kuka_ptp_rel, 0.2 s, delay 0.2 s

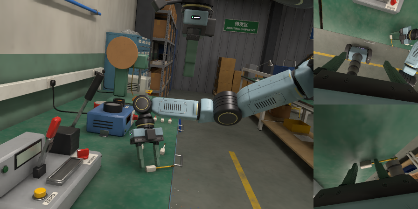R joints 49 26 -29 46 64 -103 62, 503 -290 22, -27 42 -87, -85 -53 0, 48. L joints 111 0 -87 75 110 -98 76, 416 -67 372, 0 0 -100, 0 -100 0, 110. Torso joints 290. Camera 426 529 408, 9 -97 -21, -99 -11 10

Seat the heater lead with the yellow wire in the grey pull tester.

; hold
